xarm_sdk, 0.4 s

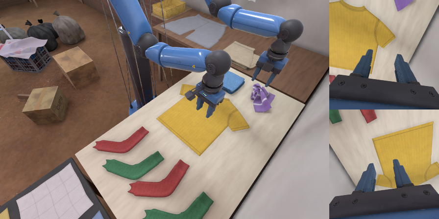R 599 -189 1046, 0 0 -100, -100 7 0, 41. L 676 122 1057, 0 0 -100, 100 7 0, 51. Base. Camera 788 -578 1566, -46 42 -78, 69 72 -2
right.set_servo_cartesian([598.7, -188.8, 1046.1, 179.9, -0.2, -94.0])
right.set_gripper_position(371)
left.set_servo_cartesian([676.0, 121.7, 1057.5, 179.8, 0.2, 94.0])
left.set_gripper_position(460)
base.move(0.0, 0.0, 0.0)

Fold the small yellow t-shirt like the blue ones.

right.set_servo_cartesian([611.3, -198.3, 1050.4, 180.6, -0.3, -90.2])
left.set_servo_cartesian([689.8, 104.9, 1060.5, 179.7, 0.5, 90.2])
base.move(-0.1, 0.0, 0.0)
